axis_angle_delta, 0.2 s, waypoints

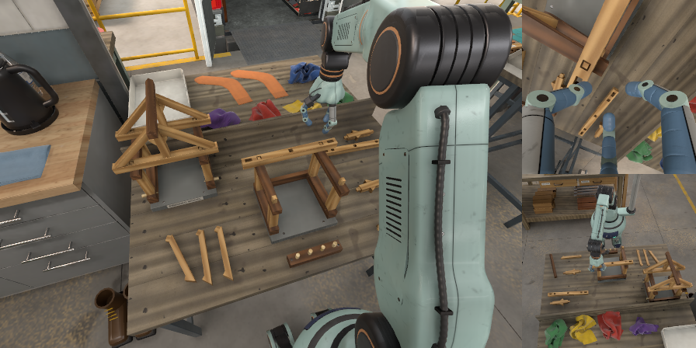R 539 -158 1031, -7 1 -100, 100 0 -7, 49, tips 0 -33 147, 28 16 146, -28 16 147. Base. Head -17 53. Camera 43 188 1526, 58 -18 -80, -30 -96 0

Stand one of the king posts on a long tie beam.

position: 1.8 -5.5 -0.7; rotation: -0.36 -0.92 -0.13 1.0; gripper: 4.9; thumb: 0.0 0.0 0.0; index: 0.0 0.0 0.0; middle: 0.0 0.0 0.0
base: 0.0 0.0 0.0
head: 0.1 0.0
